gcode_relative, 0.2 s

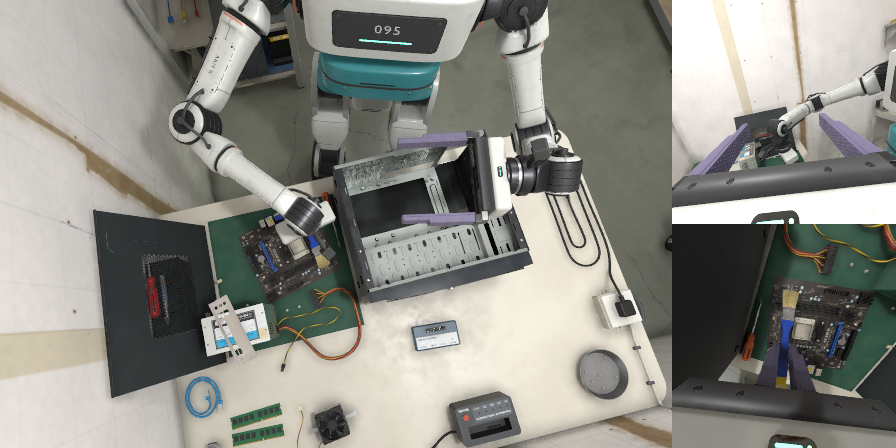R 454 -145 803, -11 -7 -99, 54 -84 0, 17. L 423 56 1152, 11 -99 -7, -99 -11 -1, 128. Base. Camera 660 -39 1802, -22 -3 -97, -10 100 -1

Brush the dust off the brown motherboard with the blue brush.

T1 G91 G1 X10.5 Y7.0 Z-0.2 A0.0 B0.0 C0.0 S0.0
